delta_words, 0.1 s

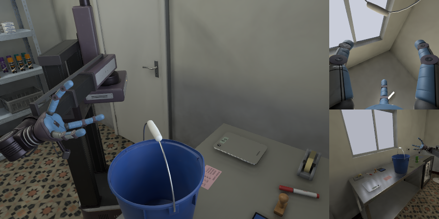R -234 290 547, 91 -40 6, -16 -22 96, 142, tips 0 -82 146, 71 41 147, -71 41 146. Camera 719, -2 47 88, 100 4 0

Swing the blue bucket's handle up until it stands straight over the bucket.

done
